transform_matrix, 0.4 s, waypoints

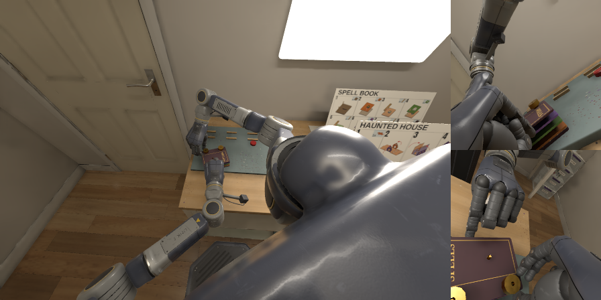R 490 -257 68, 0 0 -100, -39 92 0, 19, tips 14 29 124, 24 62 126, 6 63 125, -10 40 66, -21 39 60. L 382 -271 52, 52 -44 -73, -56 47 -68, 0, tips 21 -44 80, 18 -47 124, 6 -43 74, -10 -40 66, -22 -39 60. Base. Head -41 52. Camera 90 -52 627, 46 -41 -79, -66 -75 0
right matrix: -0.920 -0.392 -0.003 0.490 -0.392 0.920 -0.001 -0.257 0.003 0.000 -1.000 0.068; gripper: 0.019; thumb: 0.014 0.029 0.124; index: 0.024 0.062 0.126; middle: 0.006 0.063 0.125; ring: -0.010 0.040 0.066; little: -0.021 0.039 0.060
left matrix: -0.641 -0.561 0.523 0.382 -0.768 0.470 -0.436 -0.271 -0.001 -0.681 -0.732 0.052; gripper: 0.000; thumb: 0.021 -0.044 0.080; index: 0.018 -0.047 0.124; middle: 0.006 -0.043 0.074; ring: -0.010 -0.040 0.066; little: -0.022 -0.039 0.060
base: 0.000 0.000 0.000
head: -0.720 0.902

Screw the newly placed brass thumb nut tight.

right matrix: -0.948 0.317 -0.004 0.488 0.317 0.948 0.000 -0.257 0.004 -0.001 -1.000 0.068; gripper: 0.007; thumb: 0.015 0.032 0.124; index: 0.024 0.060 0.125; middle: 0.006 0.062 0.126; ring: -0.011 0.040 0.066; little: -0.021 0.038 0.060
left matrix: -0.641 -0.561 0.524 0.381 -0.768 0.470 -0.436 -0.271 -0.002 -0.681 -0.732 0.052; index: 0.017 -0.048 0.124; little: -0.022 -0.039 0.061
head: -0.719 0.902
